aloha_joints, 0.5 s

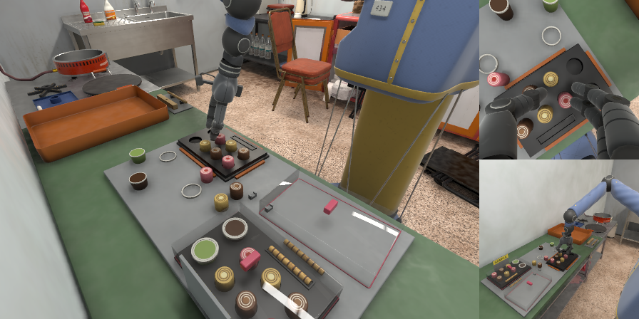R joints 113 31 -125 120 -69 -9 -62, 709 -191 95, 25 -16 -95, -54 -84 0, 43, tips 0 -34 177, 15 32 179, -15 32 178. Torso joints 660. Camera 1048 423 490, -46 -66 -60, -81 59 -2
[1.977, 0.535, -2.179, 2.099, -1.212, -0.161, -1.086, 0.28, 0.000, -0.034, 0.177, 0.015, 0.032, 0.179, -0.015, 0.032, 0.178, 0.660]

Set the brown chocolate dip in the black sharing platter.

[1.943, 0.511, -2.178, 1.801, -1.083, -0.063, -1.611, 0.34, 0.000, -0.038, 0.177, 0.015, 0.037, 0.178, -0.015, 0.037, 0.178, 0.660]
